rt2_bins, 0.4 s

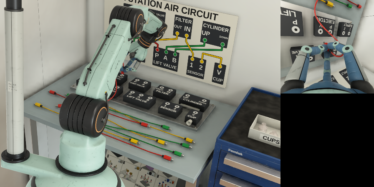R 580 80 121, -13 50 -86, 55 76 35, 4, tips 0 -6 142, 10 3 144, -12 7 145. Base. Camera -994 -445 934, 84 24 -49, 30 -95 6

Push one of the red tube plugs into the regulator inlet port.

0 187 171 120 154 59 169 234 128 126 129 127 129 128 128 128 128 128 128 128
